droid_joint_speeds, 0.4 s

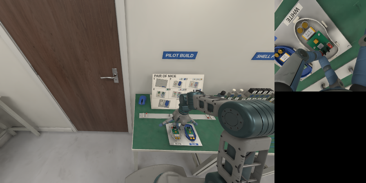R joints 102 -99 20 112 3 48 3, 386 -193 47, 0 -4 -100, 99 -13 1, 0, tips 0 -9 158, 124 0 138, 0 8 158, -124 0 138. Torso joints 526. Base. Camera 24 150 708, 76 -11 -64, -15 -99 0

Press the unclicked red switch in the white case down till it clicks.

[0.00, 0.01, 0.04, 0.01, 0.00, -0.05, 0.00, 1.00, 0.000, 0.003, -0.001, -0.006, 0.000, 0.006, 0.000, 0.000, 0.000, 0.006, 0.000, 0.006, 0.000, 0.000, 0.000, 0.000]
